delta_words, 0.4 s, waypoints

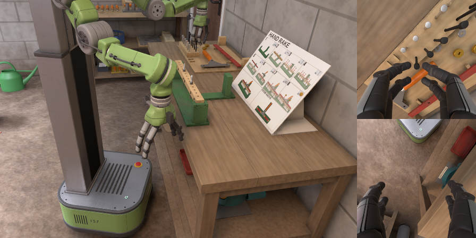R -36 564 738, 0 100 0, 75 0 66, 126, tips 18 -74 147, 18 74 147, -18 74 147, -18 -74 147. L 140 497 1618, 0 100 0, 55 0 84, 22, tips 18 19 147, 18 -19 147, -18 -19 147, -18 19 147. Base. Camera 1399, 2 54 84, 100 -4 0

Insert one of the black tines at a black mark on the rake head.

R right 0 tipaway 0 L down 7 tipaway 0 open 1t500500500i500500500m500500500r500500500 B500500500
